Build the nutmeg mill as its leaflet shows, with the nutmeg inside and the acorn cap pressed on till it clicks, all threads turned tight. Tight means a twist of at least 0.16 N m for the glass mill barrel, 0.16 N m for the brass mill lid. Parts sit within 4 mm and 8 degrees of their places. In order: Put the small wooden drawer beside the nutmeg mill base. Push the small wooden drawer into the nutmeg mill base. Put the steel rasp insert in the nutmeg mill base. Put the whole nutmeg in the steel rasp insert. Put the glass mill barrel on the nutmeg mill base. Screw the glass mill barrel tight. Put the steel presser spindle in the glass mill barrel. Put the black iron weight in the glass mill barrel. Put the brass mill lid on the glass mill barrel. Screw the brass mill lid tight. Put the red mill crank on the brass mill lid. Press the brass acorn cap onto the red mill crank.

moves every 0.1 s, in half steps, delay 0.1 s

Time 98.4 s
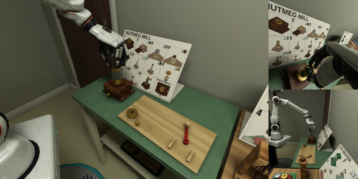C538 R475583413500600500600500502028t521542676i534593678m508590677r485561580l469559572e405480319

Rr500498506l501497508
Rr500499504l501499505
Rt500499500r500500503l501500503
Rl501500502
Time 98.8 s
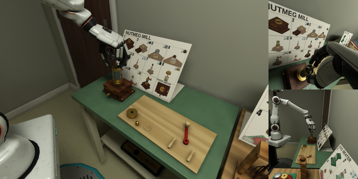C538 R475583413500600500600500502037t521537677i534596678m509596677r486558587l469556580e405480319

Rr500500503l501499503
Rr500500503l501499504
Rr500500503
R499488497t500494500i499506500m500506500r500500503
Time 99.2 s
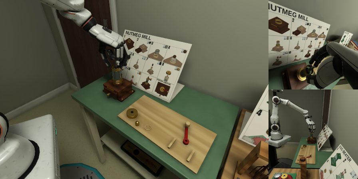C538 R475583413500600500600500502038t521537677i534596678m509596677r486557591l470555583e405480319

R499466497t500489500i499512500m500512500
R507446490500496500500t500487500i500513500m500513500
R521440477500486500500
R533460455500470500500
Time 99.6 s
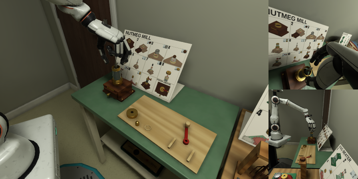C538 R476577413500600500600500503058t521527677i533606678m509606677r486557594l470555585e404480316

R541500431500456500500i500501500
R540526424500452500500
R532532433500456500500
R524530445500462500500
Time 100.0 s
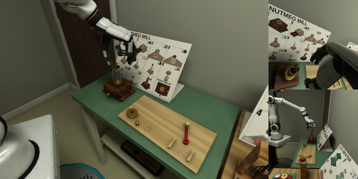C538 R484575400499600499594501533066t521523677i534610678m509610677r486557594l470555585e398479304

R518528453503466499500
R515524461503470499500
R513522464500474500500
R514524467500476500500
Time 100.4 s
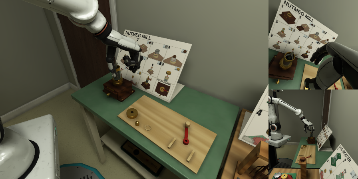C538 R488581390500600500582500557066t521523677i534610678m509610677r486557594l470555585e393480301

R514526467500474500500
R512526468500474500500
R511526470500474500500
R511526470500474500500
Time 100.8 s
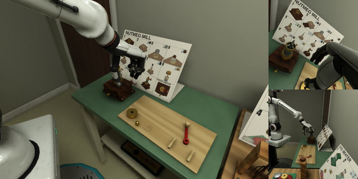C538 R491586383499600499569501572066t521523677i534610678m509610677r486557594l470555585e394479303

R511530470500474500500
R511536465500470500500
R512540464502468501500
R511544465503466499500
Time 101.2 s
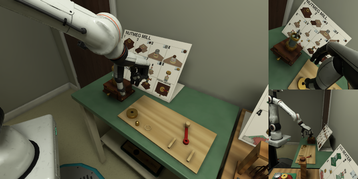C538 R494593376500600499552501585066t521523677i534610678m509610677r486557594l470555585e399479307

R509558465500462500500
R507570464500458500500
R502564475500466500500
R497548486500478500500
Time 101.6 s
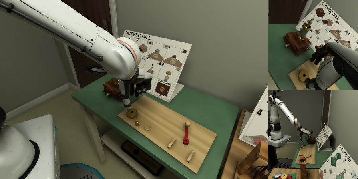C538 R496606369500600500526500597066t521523677i534610678m509610677r486557594l470555585e413480311

R496524494498490499500
hold
R498498499500500500500
hold
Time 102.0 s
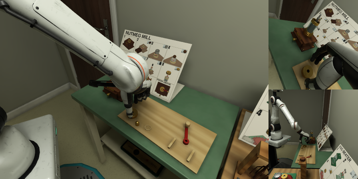C538 R496613367500600500516500599066t521523677i534610678m509610677r486557594l470555585e419481312

R501498498
R501502498
R500518500
R500532500
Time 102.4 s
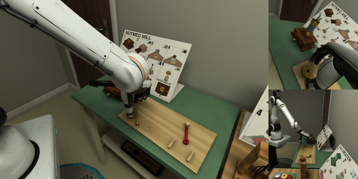C538 R496613367500600500515500599066t521523677i534610678m509610677r486557594l470555585e420482312

R500536500
R498532499
R498518499
hold
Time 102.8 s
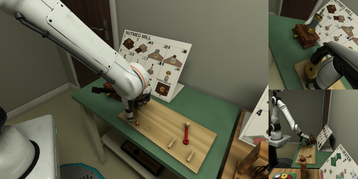C538 R496620367500600500515500599066t521523677i534610678m509610677r486557594l470555585e425483314

hold
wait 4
Rt500504500i500497500m500497500
Rt500509500i500491500m500492500
Rt500512500i500488500m500489500
